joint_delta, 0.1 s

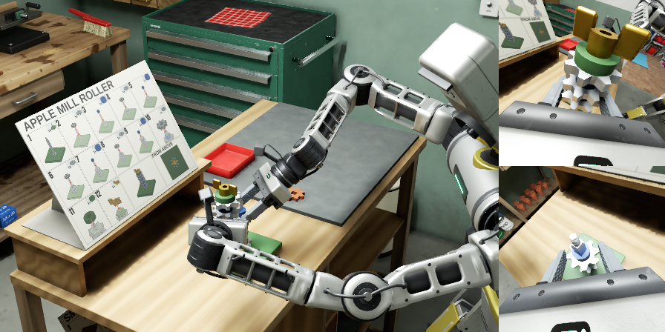R joints 105 37 -109 107 -131 52 73, 573 -92 120, 73 21 -64, 28 -96 0, 59. L joints 74 15 -36 41 112 -91 107, 592 50 193, -10 -95 -31, -99 10 0, 57. Torso joints 367. Base. Camera 488 1280 1008, 4 -87 -49, -100 -4 -1

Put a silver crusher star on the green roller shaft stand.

R459498496497446493527484 L500502500505501500503486 B500500500
